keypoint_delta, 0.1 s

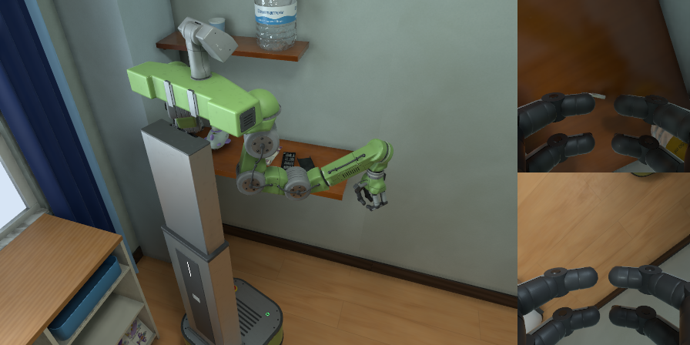R 382 1012 1082, 0 100 0, -49 0 87, 8, tips 18 -12 130, 18 12 130, -18 12 131, -18 -11 131. L -417 1129 1887, -5 99 10, -64 -11 76, 14, tips 18 15 130, 18 -15 131, -18 -15 131, -18 15 131. Base. Camera 2093, -3 61 79, 100 4 0

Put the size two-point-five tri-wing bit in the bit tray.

R500500500498500504502500496t500501500i500500500m500500500r500500500 L502501498516503497490500493t500500500i500500500m500500500r500500500 B500500500
